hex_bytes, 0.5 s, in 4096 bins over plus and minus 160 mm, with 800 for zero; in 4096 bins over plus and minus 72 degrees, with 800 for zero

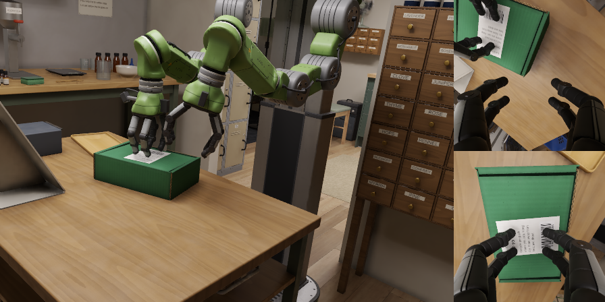R -176 323 1013, 0 100 0, 39 0 92, 44, tips 18 -30 147, 18 30 147, -18 30 147, -18 -30 147. L -63 268 896, -24 97 1, 97 24 -5, 70, tips 18 43 146, 18 -43 147, -18 -43 146, -18 42 146. Base. Camera 1277, 3 30 96, 100 -9 0

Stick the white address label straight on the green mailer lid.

7FD77786A800800800A73800800800800800800800800800800800800800800800800800800719800800800800800800800800800800800800800800800
